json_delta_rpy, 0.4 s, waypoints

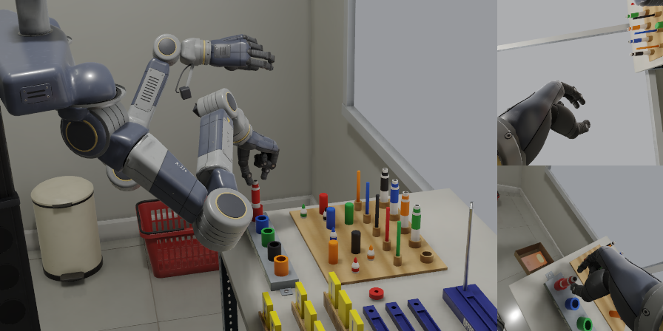R 465 -99 124, 1 2 -100, 97 26 1, 14, tips 16 27 124, 15 68 126, 6 45 64, -10 43 57, -22 41 51. L 575 89 324, 88 25 -41, -40 85 -34, 33, tips 15 -22 124, 24 -71 125, 6 -71 125, -10 -40 66, -21 -39 59. Base. Camera -236 -1629 905, 37 83 -41, 91 -42 -4

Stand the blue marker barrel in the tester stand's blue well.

{"right": {"position": {"x": 111.8, "y": -48.2, "z": 13.7}, "rotation": {"roll": -0.5, "pitch": 0.2, "yaw": -7.0}, "grip": 0.23, "thumb": {"thumb_x": -0.5, "thumb_y": -5.9, "thumb_z": -0.1}, "index": {"index_x": 0.0, "index_y": 4.4, "index_z": -0.1}, "middle": {"middle_x": 0.0, "middle_y": -1.6, "middle_z": 8.7}, "ring": {"ring_x": 0.1, "ring_y": -2.7, "ring_z": 7.2}, "little": {"little_x": 0.6, "little_y": -1.6, "little_z": 6.8}}, "left": {"position": {"x": 0.4, "y": -0.1, "z": -0.2}, "grip": 0.34, "thumb": {"thumb_x": 0.2, "thumb_y": 0.1, "thumb_z": 0.0}, "index": {"index_x": 0.0, "index_y": 0.1, "index_z": 0.0}, "middle": {"middle_x": 0.0, "middle_y": -0.2, "middle_z": 0.1}, "ring": {"ring_x": 0.0, "ring_y": -0.1, "ring_z": 0.2}, "little": {"little_x": 0.1, "little_y": -0.5, "little_z": 0.4}}, "base": {"forward": -0.1, "left": -0.2, "turn_left": 0.0}}
